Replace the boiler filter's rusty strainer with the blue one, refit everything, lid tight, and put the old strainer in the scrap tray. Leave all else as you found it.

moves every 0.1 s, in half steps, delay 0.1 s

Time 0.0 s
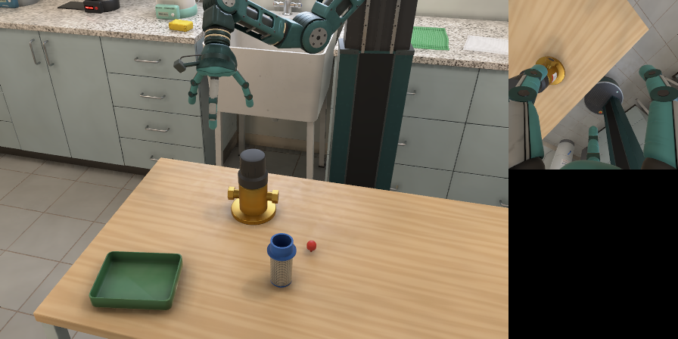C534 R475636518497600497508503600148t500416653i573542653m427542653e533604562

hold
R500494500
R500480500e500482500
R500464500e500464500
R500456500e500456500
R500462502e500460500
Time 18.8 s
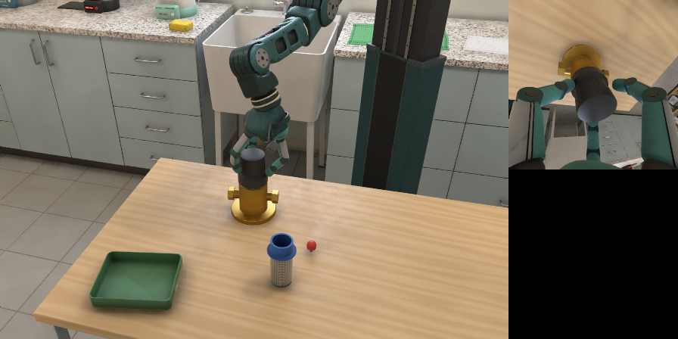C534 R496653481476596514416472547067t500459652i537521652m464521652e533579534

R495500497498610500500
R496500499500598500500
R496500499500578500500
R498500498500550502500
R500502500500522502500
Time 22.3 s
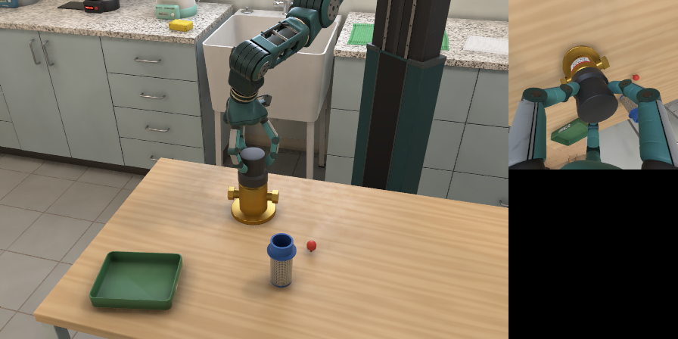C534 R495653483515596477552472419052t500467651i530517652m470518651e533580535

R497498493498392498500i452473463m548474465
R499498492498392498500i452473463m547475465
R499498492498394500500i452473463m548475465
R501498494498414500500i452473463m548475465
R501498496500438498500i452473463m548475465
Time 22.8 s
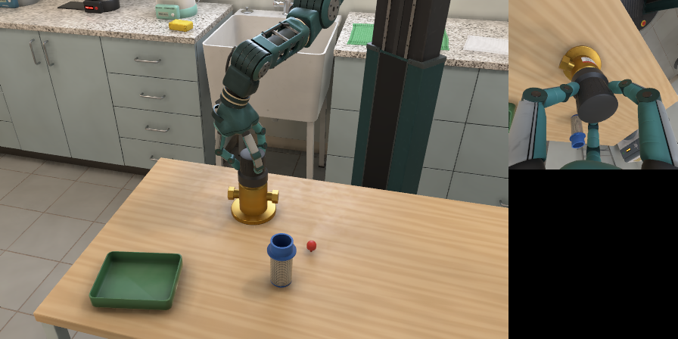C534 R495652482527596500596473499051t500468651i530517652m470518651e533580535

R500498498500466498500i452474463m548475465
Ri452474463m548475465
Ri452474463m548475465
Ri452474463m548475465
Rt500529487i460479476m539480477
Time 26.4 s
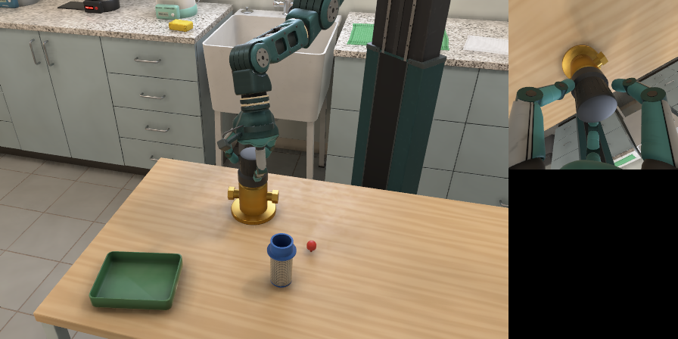C534 R495652481495596527481473594066t500459652i536521652m464521652e533581535

hold
hold
R500498500500500500500
hold
hold
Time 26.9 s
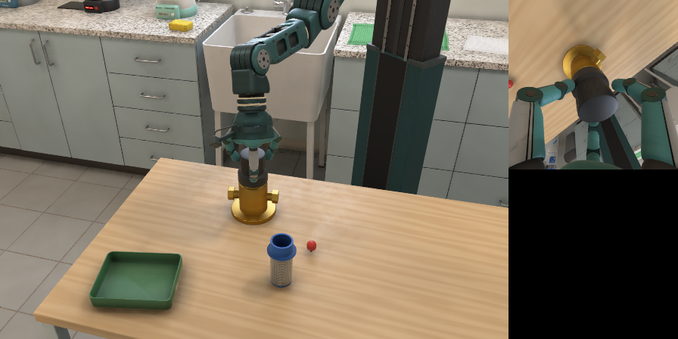C534 R496652481499596527495473596066t500459652i536521652m464521652e533581535

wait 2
R500500500500496500500t500504500i496498500m504498500
R500500500500494500500
R500500500500494500500t500504500i496498500
R500500500500494500500t500504500i496498500m499500500
R502500500500486500500t500504500i496498500
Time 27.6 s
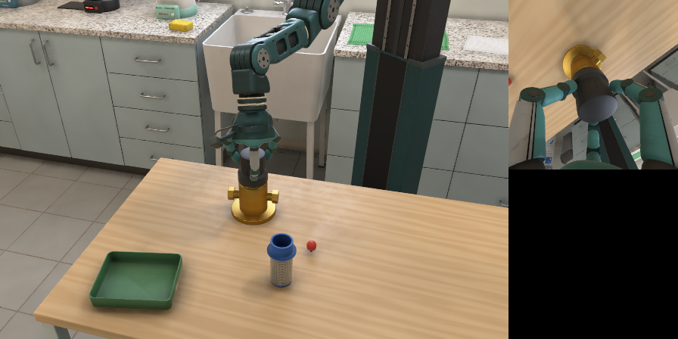C534 R495652481498596527492473596059t500463652i532519652m467519652e533581535

R502500502500476500500t500504500i499500500
R502500502500464500500t500515495i480488492m520488493
R502500502500448500500t500531486i462478477m539477479
R505500503500424500500t500542476i451472461m550471463
R505498505500404500500
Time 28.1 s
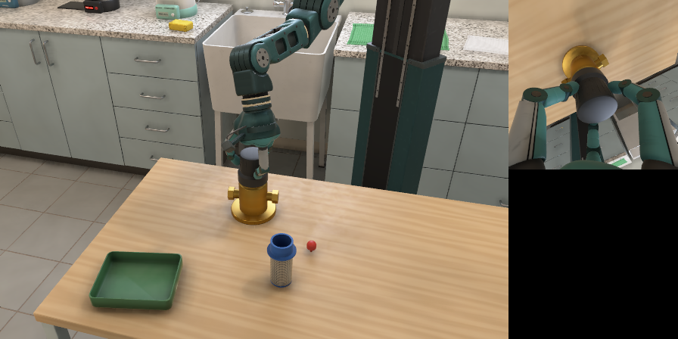C534 R496652481489596525460473587053t500466652i529517652m469518652e533581535

R505498505502394500500t500540477i453473462m548472464
R503498507502392500500t500539478i453473463
R503498507500392502500m548473465
R501498508500392502500
R500498508502392502500
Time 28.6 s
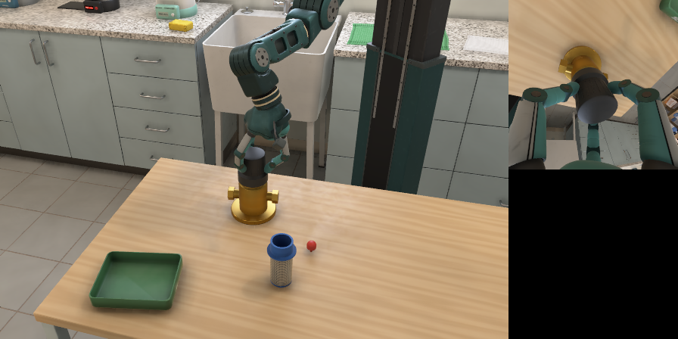C534 R496652481473596504405473516052t500467651i529517652m469518651e533581535

R497498507502392502500
R497498507500392502500
R495498507500392500500
R493498505500392500500
R493498503498392502500
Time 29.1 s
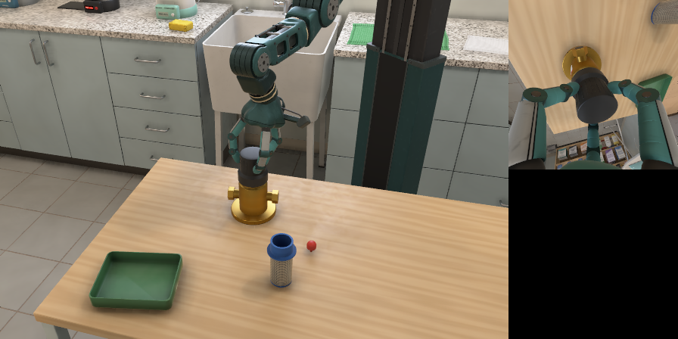C534 R496652482483596480435473428052t500467651i529517652m469518651e533579534

R493498503498392502500
R490498502498392502500
R490498500498392500500
R491498498498390500500
R493498495498390500500
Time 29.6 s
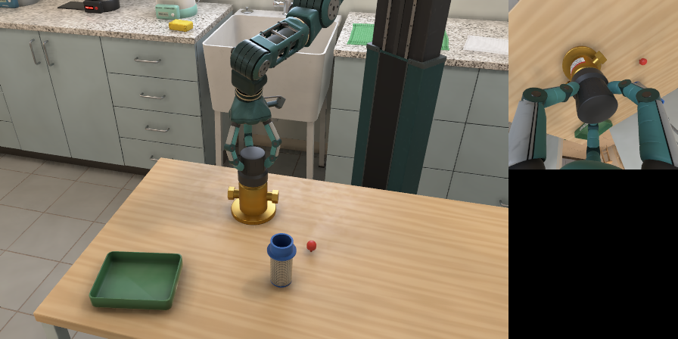C534 R496652483508596474525473407052t500467651i529517652m469518651e533580534

R493498493498392500500
R495498493498392500500
R497498493498392498500
R497498493498392498500
R499498492498396498500
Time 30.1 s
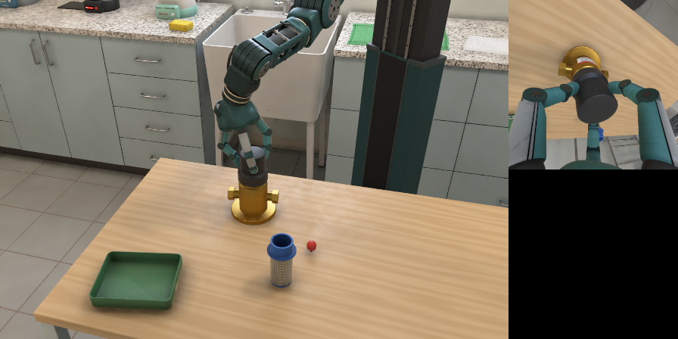C534 R495652482526596493592473471052t500467651i529517652m469518651e533580535

R499498494498414498500
R499498494500438498500m548472464
R499498496500466498500
hold
hold
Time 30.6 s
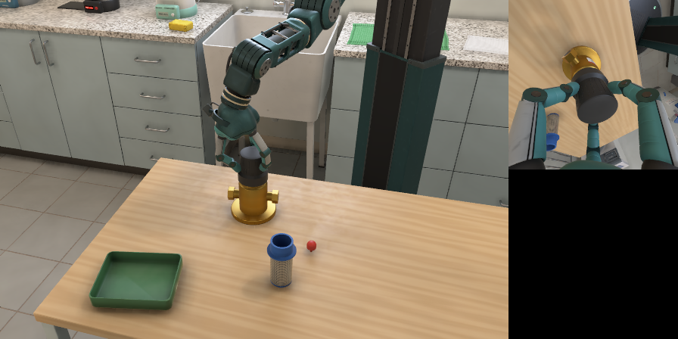C534 R495652482526596508592473528052t500467651i529517652m469518651e534581535

hold
R500498498500498498500t500521492i472484486m528484487
R502498498500496498500t500499500i499500500m501500500
R502498498502500498500i501500500m499500500
R500500498502508498500t500499500i501500500m499501500
R500500500500528498500t500499500i501500500m499501500
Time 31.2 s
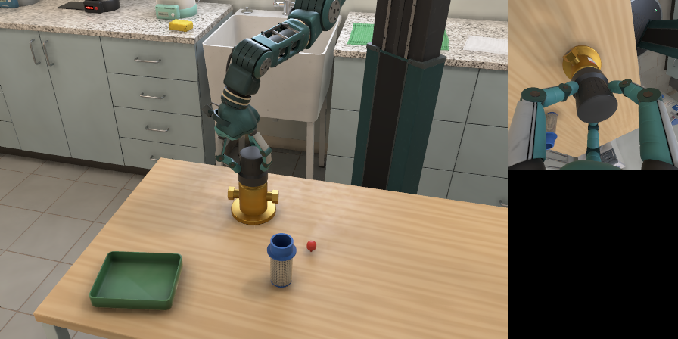C534 R495652482526596508592473530055t500465651i531518652m468519652e534581535

R503500504500550500500t500498500m499501500
R503500506500578500500t500497500i501501500m498501500
R503500506500600500500i501501499m499501500
R503500506502610500500
R503500506502612500500t500498500i502501500
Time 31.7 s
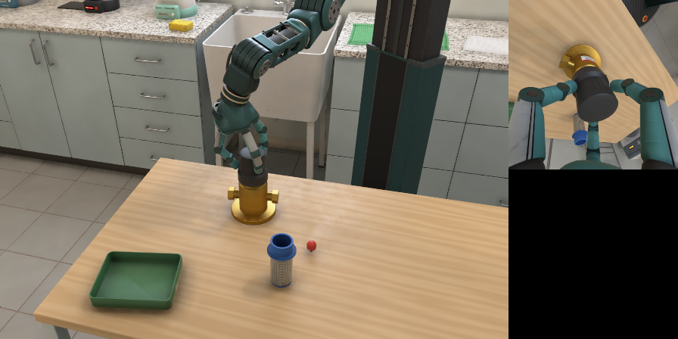C534 R495652482527596493593472477061t500462651i534519652m465520652e534582535

R503500504500612500500m499500500
R503502506500612500500t500497501i502501501
R505500503500612500500
R504498501500612500500
R506498501500612498500
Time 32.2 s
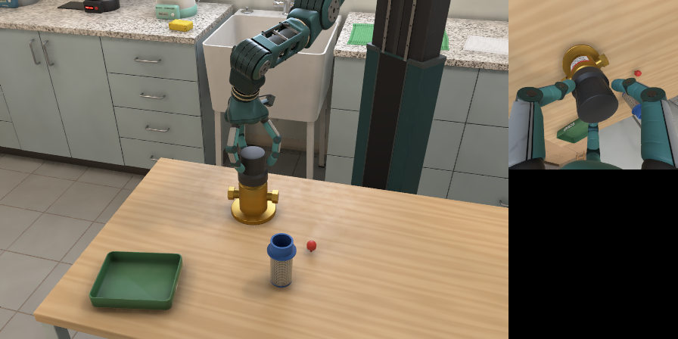C534 R495652482508596473528472408065t500459652i536521652m465520652e533581535

R504500501500610498500
R504500499502610500500
R504500497502612500500
R504500497500612500500m499501501
R502500498500612500500
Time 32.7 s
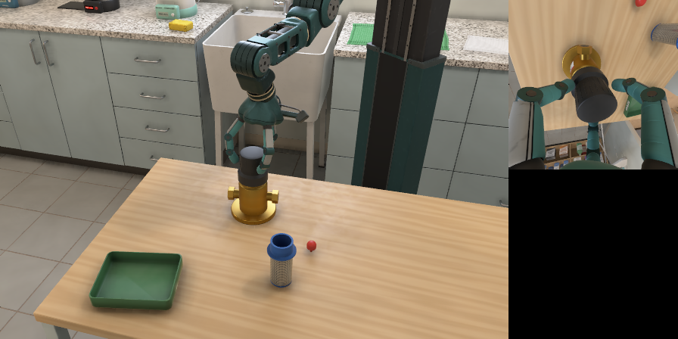C534 R496652482484596478443473422066t500459652i536521653m465520652e533579534

R499500496500612500500
R499500496500612500500
R499500496500612500500
R499500496500612500500
R497500494498612500500
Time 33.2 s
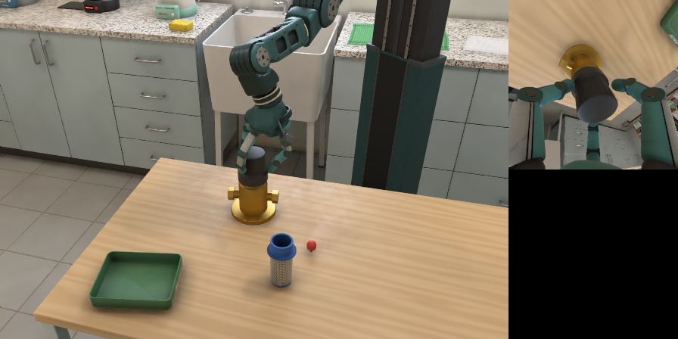C534 R496652482473596503404472509067t500459652i536521653m463521653e533580534

R495500497498612500500
R496500499500612500500
R496500499500608500500
R495500497500588500500
R498500498500562500500
